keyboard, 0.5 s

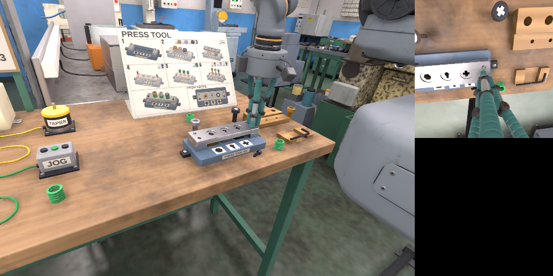R 151 267 573, 0 100 1, 36 -1 93, 10. Camera 335, 3 50 87, 100 -7 0

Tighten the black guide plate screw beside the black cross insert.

> e65 x10
